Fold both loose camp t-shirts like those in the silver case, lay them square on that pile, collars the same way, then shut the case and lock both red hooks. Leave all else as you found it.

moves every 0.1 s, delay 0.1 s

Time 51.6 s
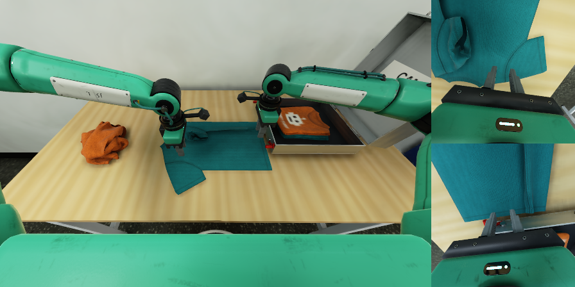C550 R545601353500600501500499600031e630543313 L472601330500600501500501400029e385518313 E500550

R499494498 L500494497
R499497498
L500499499
R500499499
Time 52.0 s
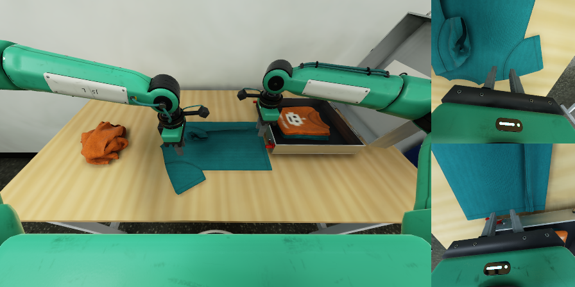C550 R544599352500600500500500600031e629542313 L472598329500600500500500400029e384517312 E500550

hold
hold
hold
L501499499
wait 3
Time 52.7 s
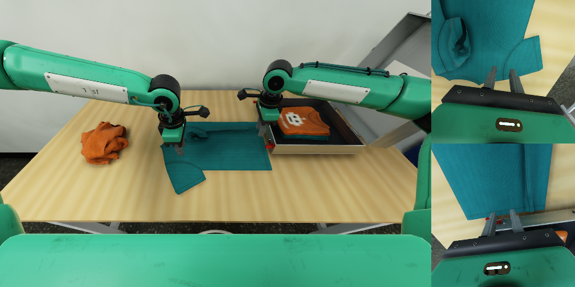C550 R545599352500600500500500600031e629542313 L472598329500600500500500400029e385517312 E500550

R499501489 L499501490e501497499
R499503478 L499502480
R500505469 L499502471
R501506464 L499503466
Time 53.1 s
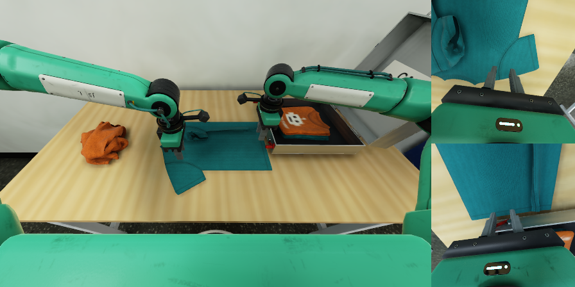C550 R544600346500600500500500600031e631542312 L472599324500600500500500400029e384516311 E500550

R500506462 L499503465
R500506463e507501493 L499503465e502496499
R500505468e505500495 L499503469e503495499
R500504474e504502496 L499502476
